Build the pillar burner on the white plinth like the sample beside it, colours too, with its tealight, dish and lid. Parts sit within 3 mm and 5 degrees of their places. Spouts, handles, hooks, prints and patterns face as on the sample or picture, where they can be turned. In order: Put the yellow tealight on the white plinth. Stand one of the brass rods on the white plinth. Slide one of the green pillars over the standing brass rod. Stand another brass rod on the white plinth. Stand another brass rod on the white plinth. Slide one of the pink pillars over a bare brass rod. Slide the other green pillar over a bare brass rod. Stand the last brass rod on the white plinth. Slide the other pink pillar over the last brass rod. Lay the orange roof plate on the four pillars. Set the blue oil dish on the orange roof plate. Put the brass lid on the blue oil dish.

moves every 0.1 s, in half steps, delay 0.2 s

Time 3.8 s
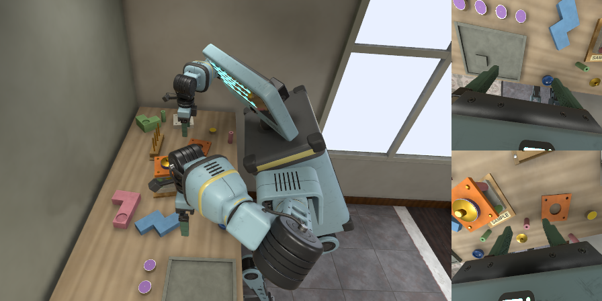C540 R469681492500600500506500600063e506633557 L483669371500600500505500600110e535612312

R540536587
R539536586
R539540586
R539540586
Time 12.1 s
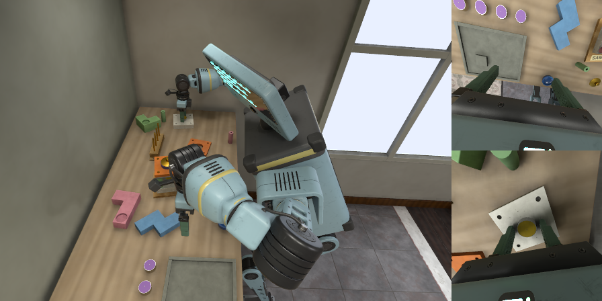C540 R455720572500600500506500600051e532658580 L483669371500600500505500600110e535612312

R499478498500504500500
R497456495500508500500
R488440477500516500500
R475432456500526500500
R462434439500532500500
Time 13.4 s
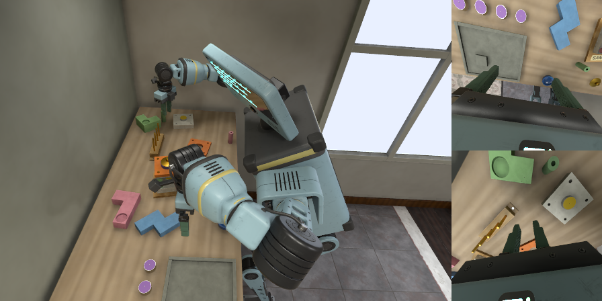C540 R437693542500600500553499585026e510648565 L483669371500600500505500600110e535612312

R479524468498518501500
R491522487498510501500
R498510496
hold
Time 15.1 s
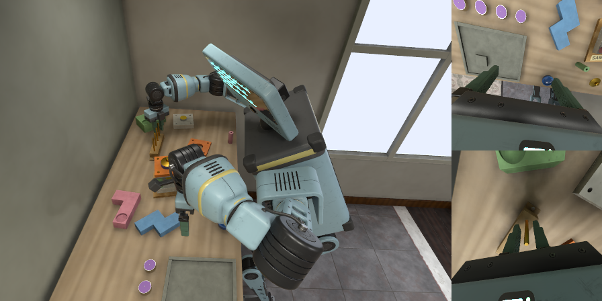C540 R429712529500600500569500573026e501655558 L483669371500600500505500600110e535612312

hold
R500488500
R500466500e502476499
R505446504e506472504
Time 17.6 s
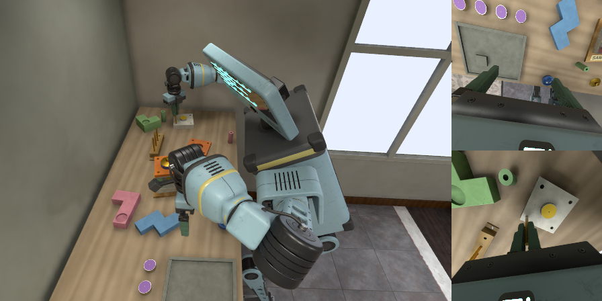C540 R446706561501600500569499573007e522654575 L483669371500600500505500600110e535612312

R500510500
R500510500
R500510500
R500510500
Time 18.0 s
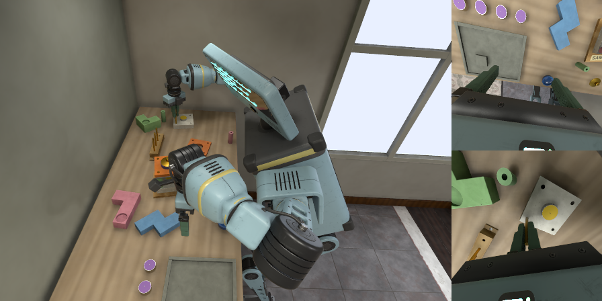C540 R446709561501600500569499573007e522654575 L483669371500600500505500600110e535612312

R500510500
R500510500
R500510500
R500508500
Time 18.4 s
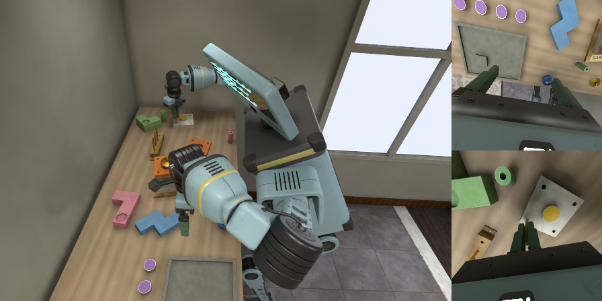C540 R446711561501600500569499573007e522655575 L483669371500600500505500600110e535612312

R500500500
hold
hold
hold
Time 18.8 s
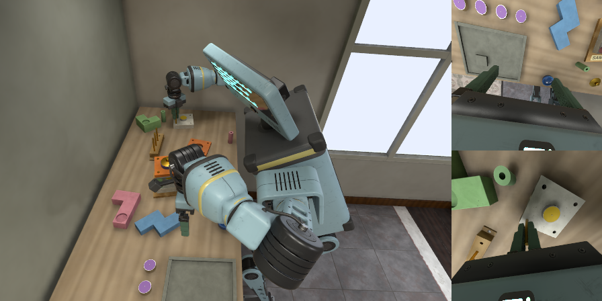C540 R446712561500600500569499573007e522655575 L483669371500600500505500600110e535612312

hold
hold
R500500500500500500514
hold
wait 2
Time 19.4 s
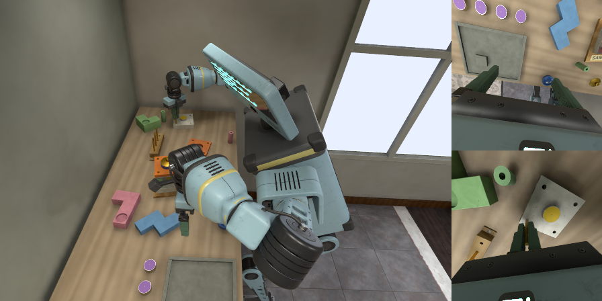C540 R446712561500600500569499573014e522655575 L483669371500600500505500600110e535612312

hold
R500484500
R501460502
R502436499
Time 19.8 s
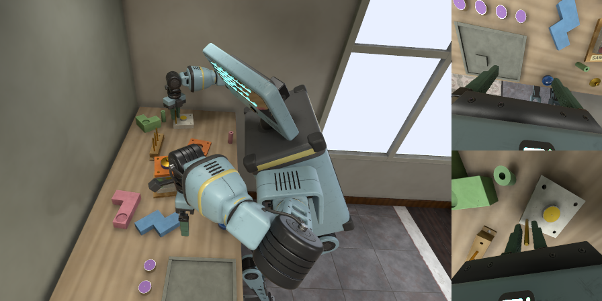C540 R446712561500600500569499573021e522655575 L483669371500600500505500600110e535612312

R504424495
R513430478
R531450451
R545470425e517486507
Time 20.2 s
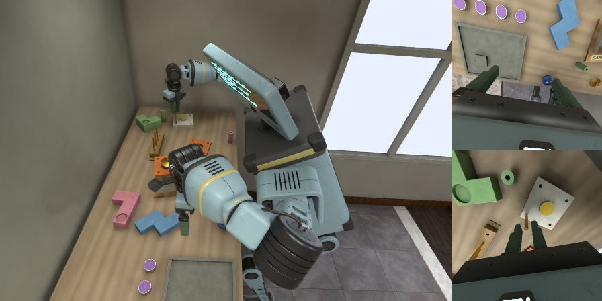C540 R447699560500600500569500573021e522652575 L483669371500600500505500600110e535612312

R554482412500500500520e512488505
R555490405e505492502
R554496403499500498523e496494497
R553500401e490494494
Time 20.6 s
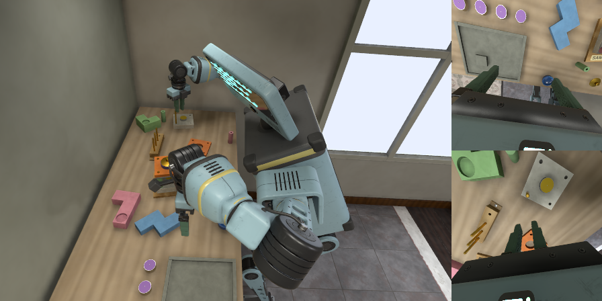C540 R455691546500600501569500573025e525649576 L483669371500600500505500600110e535612312

R552502399e484494490
R548506397e474492484
R546506396
R540506394
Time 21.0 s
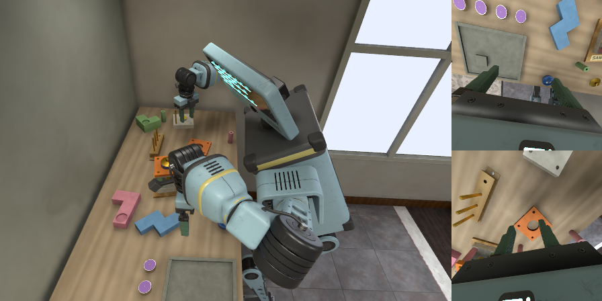C540 R466691525500600501569499573048e523648575 L483669371500600500505500600110e535612312

R537508396
R533508393498500501500
R530508392e437484438
R528510392e437482433
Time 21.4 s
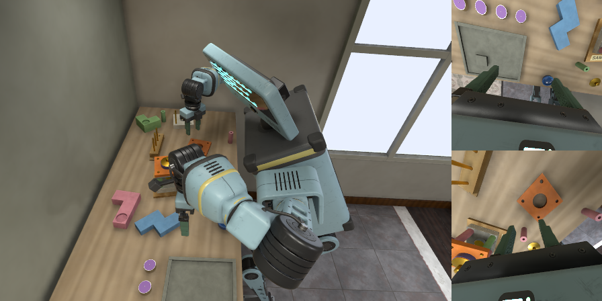C540 R475692502501600501569499573048e513646568 L483669371500600500505500600110e535612312

R523510392e437480420
R520512393
R517512393
R513514390
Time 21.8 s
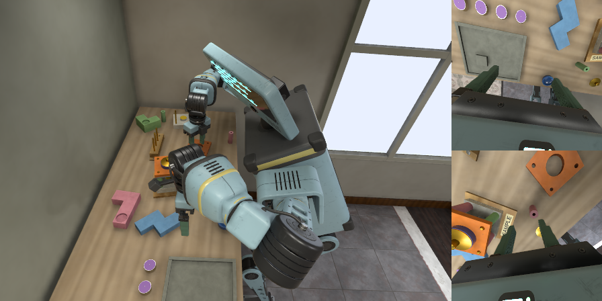C540 R481694478500600500569500572048e499642553 L483669371500600500505500600110e535611312

R512518391
R511524393
R510530396
R507536418e480512416
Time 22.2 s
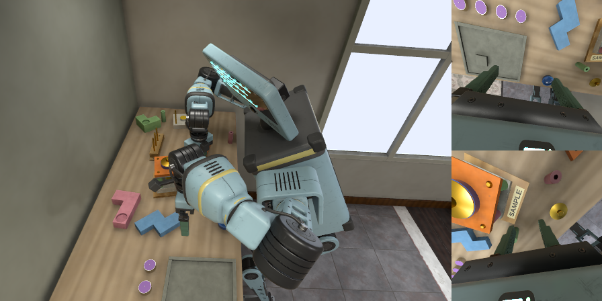C540 R484697455500600501569500572048e488641531 L483669371500600500505500600110e535612312

R504538446e489510447
R500528473e494514474
R500512491e497512490
hold
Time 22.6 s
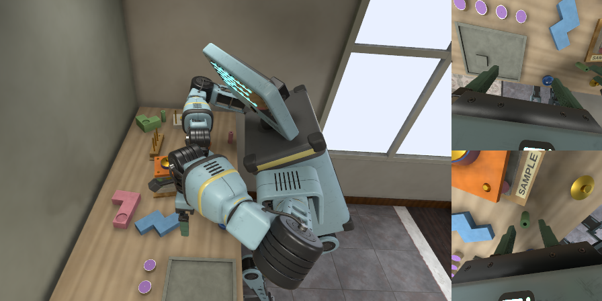C540 R486704437500600501569500572048e483643513 L483669371500600500505500600110e535611312

hold
hold
hold
R501520502
R501540502
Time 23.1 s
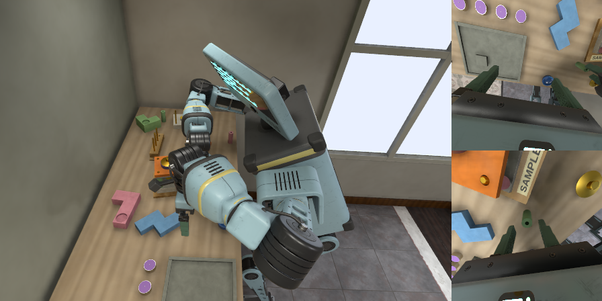C540 R486706435500600500569500572048e482645512 L483669371500600500505500600110e535612312

R500550500
R499546498
R500538500e498514496
R500526500
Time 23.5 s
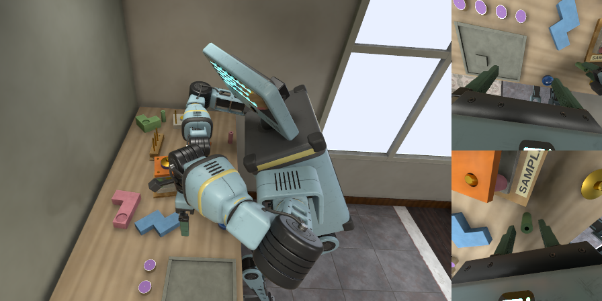C540 R486713436500600500569500573048e482649512 L483669371500600500505500600110e535612312

R500514500
R500504500
hold
R500500500499500498469
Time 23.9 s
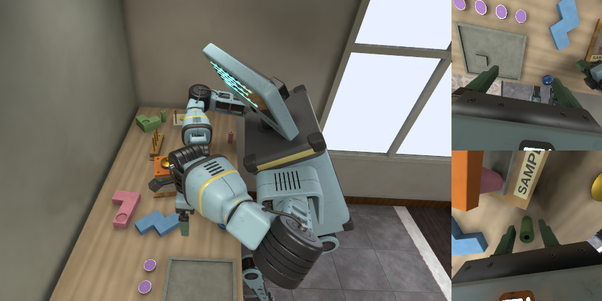C540 R486719436500600500569500573048e481651511 L483669371500600500505500600110e535612312

R500500500
R500500500500500500500
hold
hold
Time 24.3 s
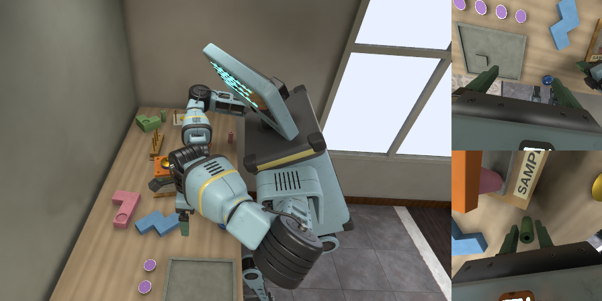C540 R486719436500600500569500573028e481652512 L483669371500600500505500600110e535612312

hold
R500496500
R499478503500500500490
R499458512
R498444535
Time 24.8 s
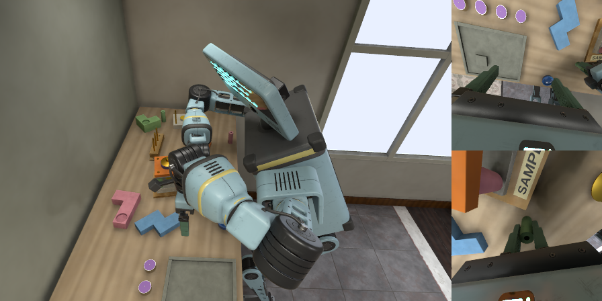C540 R486719436500600500569500573023e481652512 L483669371500600500505500600110e535612312

R496438558
R494444581
R492454594e531474592
R490460599e538480597
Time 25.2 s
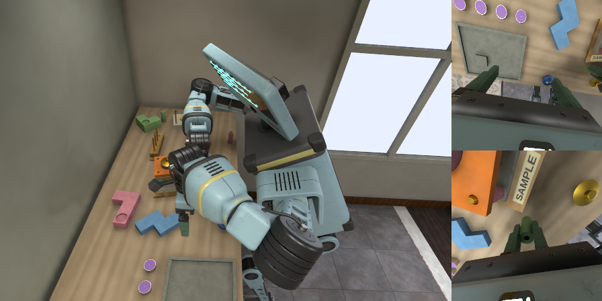C540 R485708442500600500569500573023e483646520 L483669371500600500505500600110e535612312

R489464602e546488598
R487470601e550496594
R485474602e556496588
R481474604
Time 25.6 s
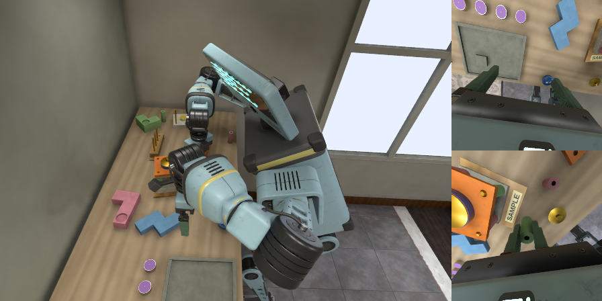C540 R483698464500600499569500573023e492642541 L483669371500600500505500600110e535612312

R478476603
R476478602
R473480601
R469480601
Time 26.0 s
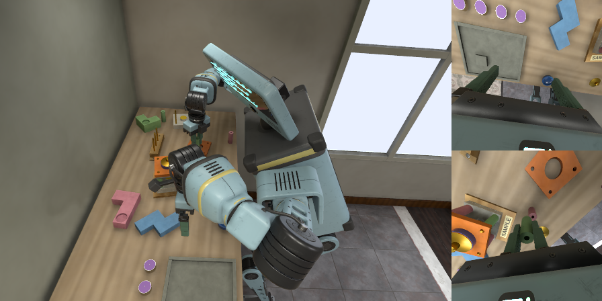C540 R480693486500600499569500573023e505642559 L483669371500600500505500600110e535612312

R466482600e551506539
R461482600e545502531
R458482598e538506526
R455484597e530504519
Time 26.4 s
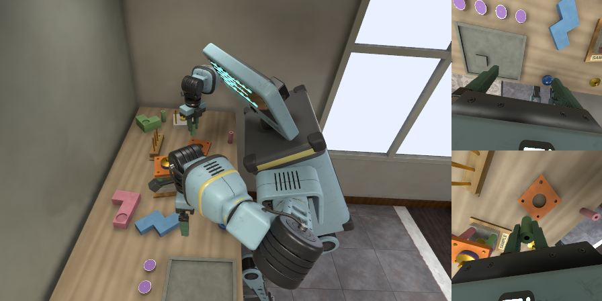C540 R473689508501600499569500573023e517645571 L483669371500600500505500600110e535612312

R452488596
R450486595
R449490593
R446494593
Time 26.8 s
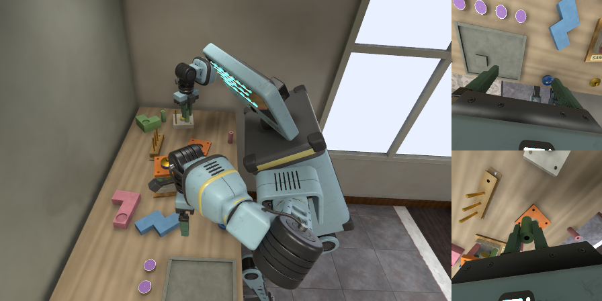C540 R464685530501600499569500573023e524646575 L483669371500600500505500600110e535612312

R445500591
R449508580
R457518565e481498489
R472526541
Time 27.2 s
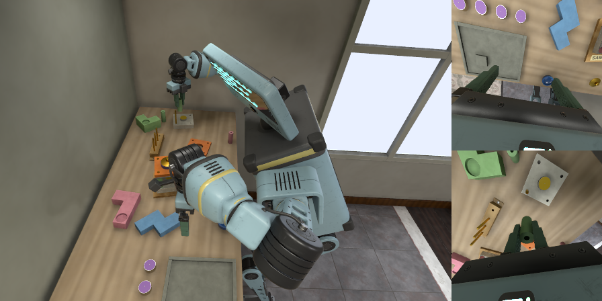C540 R453684550501600499569500573023e523647575 L483669371500600500505500600110e535612312

R485526519
R496518505
hold
hold
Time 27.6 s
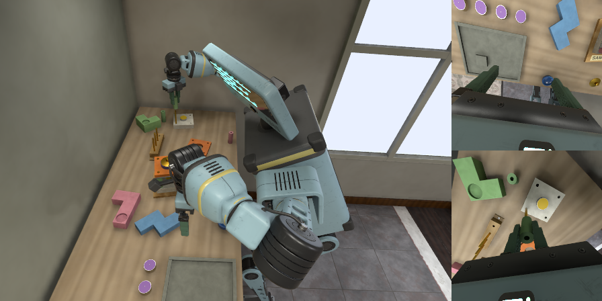C540 R447689561501600500569500573023e521648574 L483669371500600500505500600110e535612312

hold
R499502498
R499506498
R499508498499500498500
R499510498
